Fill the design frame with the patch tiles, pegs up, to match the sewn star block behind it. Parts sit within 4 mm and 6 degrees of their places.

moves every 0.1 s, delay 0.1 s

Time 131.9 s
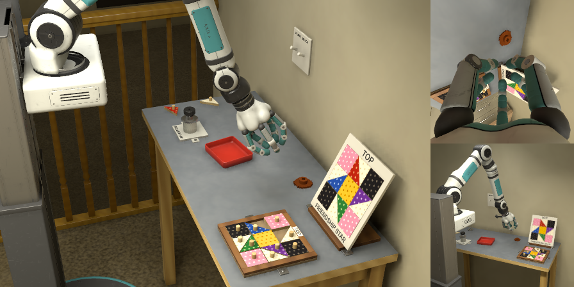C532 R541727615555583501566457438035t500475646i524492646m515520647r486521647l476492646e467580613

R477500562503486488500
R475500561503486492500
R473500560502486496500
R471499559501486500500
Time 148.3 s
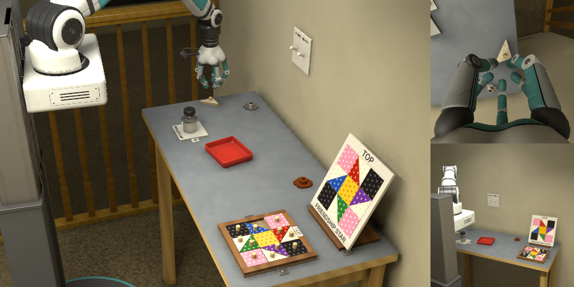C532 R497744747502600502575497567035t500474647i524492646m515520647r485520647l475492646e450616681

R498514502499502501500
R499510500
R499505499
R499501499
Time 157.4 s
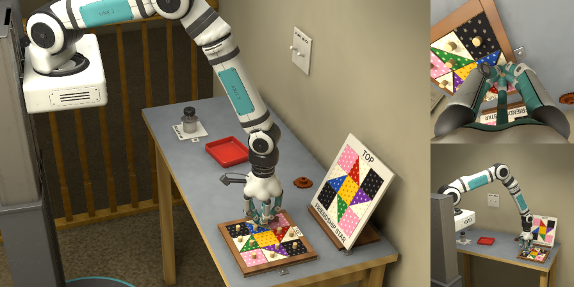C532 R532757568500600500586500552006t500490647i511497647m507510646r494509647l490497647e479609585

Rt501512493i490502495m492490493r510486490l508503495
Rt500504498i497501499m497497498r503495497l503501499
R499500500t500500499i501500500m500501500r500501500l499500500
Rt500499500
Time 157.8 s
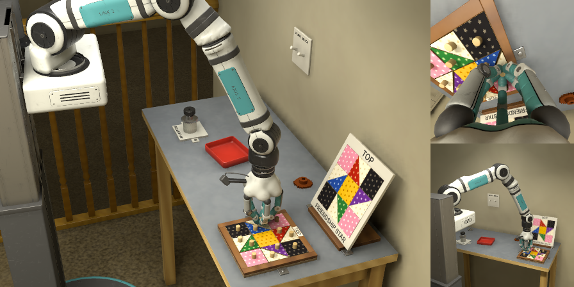C532 R532757568500600500585500552008t500489647i512496648m508510647r493510647l489496647e479609585

Rm500501499r500500499l499500499
Rt500499499i501500499r500500499
R499500501t500497499i503499499m502502499r498502499l497499499
Rt500495499i505498499m503504500r497504499l495499500
Ri503499500l497499500
R499497500r498502500
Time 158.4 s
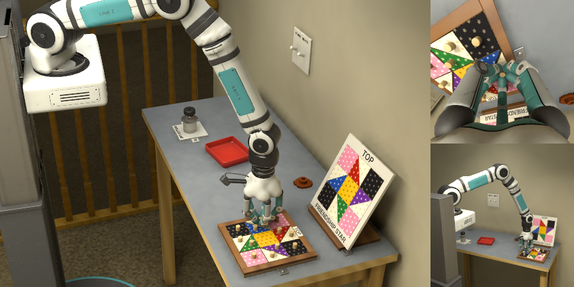C532 R532757568500600500585500552014t500485646i515496646m509513646r491512646l486495646e479609585

R499490500t500496500i503499500m502504500r498503500l496499500
R499481500499500499500t500493500i506498500m504506500r496505500l493498500
R498475500498500496500t500490500i509497500m506508500r494507500l490497500
R497472501498500493500t500489500i511496500m507509500r493509500l489496500
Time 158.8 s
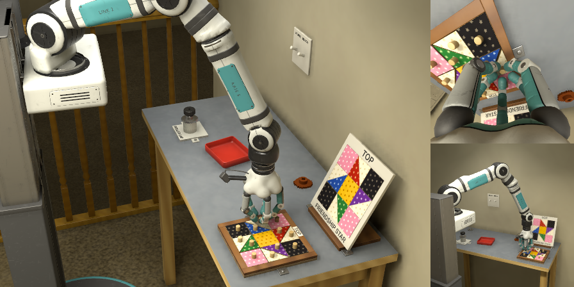C532 R532754568500600500585500552025t500480646i518494646m512517646r489516646l482494646e478606586

R496469501497500490500t500489500i511496500m507509500r493510500l488496500
R495468502496500488500t500489500i512496500m507510500r493510500l488496500
R493469503496500488500t500489500i512496500m507510500r493510500l488496500
R491471503496500487500t500489500i512496500m507510500r493510500l488496500
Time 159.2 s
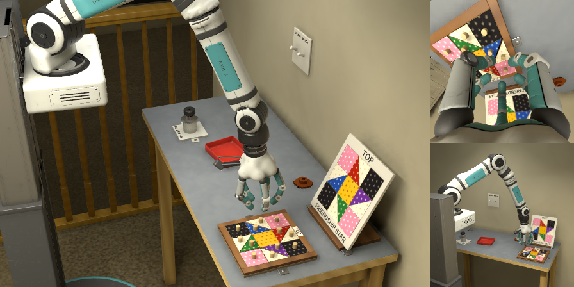C532 R531743568512599496585492552047t500468646i529491646m519526646r482525646l471491646e471592588

R489473503495500487500t500489500i512496500m507510500r493510500l489496500
R487474504495501487500t500489500i511496500m507510500r493510500l489496500
R485476505496500486500t500489500i511496500m507510500r493510500l489496500
R482478506495500486500t500489500i511496500m507510500r493510500l488496500
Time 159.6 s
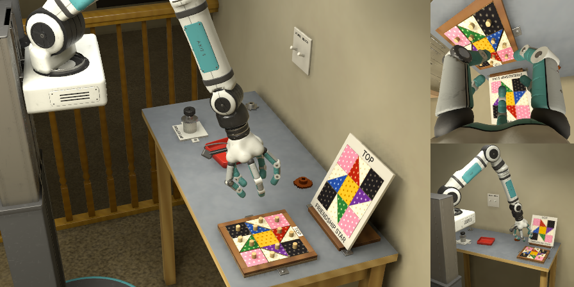C532 R528729569533594489582477553079t500453646i545486646m528539646r473538646l456486646e463579591

R478481507495500487500t500488500i512496500m507510500r493510500l488496500
R476484508496500488500t500488500i512496500m507510500r493510500l488496500
R476488508497500490500t500488500i512496500m507510500r493510500l489496500
R477492507497500491500t500489500i511497500m507510500r493509500l489497500
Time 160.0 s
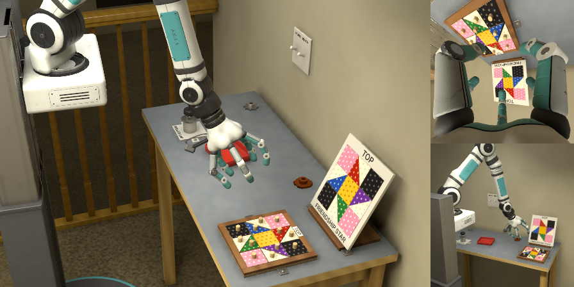C532 R519720572551584483576465555107t500439646i558481647m537551646r464549646l442481646e455572593

R479496506498500493500t500489500i511497500m507509500r493509500l489497500
R483499505498500495500t500489500i511497500m507509500r493509500l489497500
R489500503t500489500i511496500m507509500r493510500l489496500
R494501502500500499500t500490500i511496500m507509500r493510500l489496500
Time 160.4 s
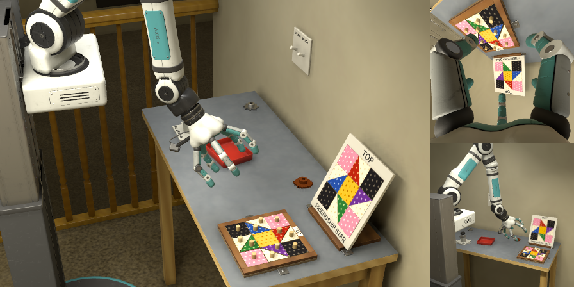C532 R511718575560577480572459556136t500424647i571477647m545562647r456561647l429477647e453570594

Rt500489500i511496500m506508500r493509500l489496500
R498500500
hold
hold
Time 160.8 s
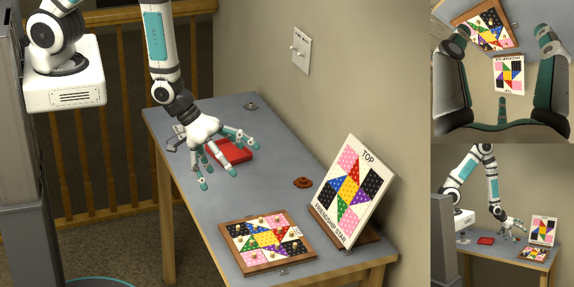C532 R510718575561577480571458556158t500412647i584473647m553572646r448572646l416473647e453570594

hold
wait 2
R499500499
hold
hold
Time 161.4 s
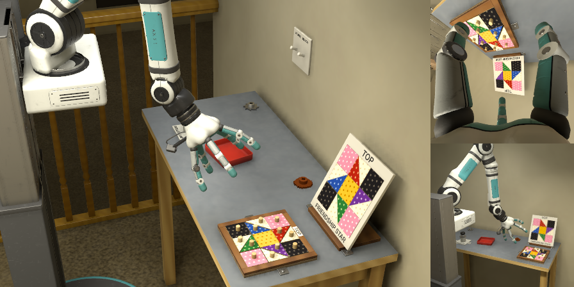C532 R509719575561577480571459556158t500410647i586472647m553573647r447573647l414472647e453570594

hold
hold
hold
hold
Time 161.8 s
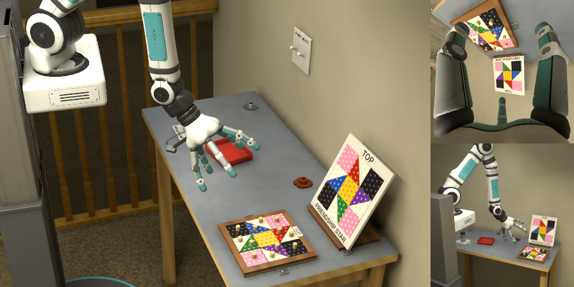C532 R509719575561577480571458556158t500410647i586472647m553573647r447573647l414472647e454570594

hold
hold
hold
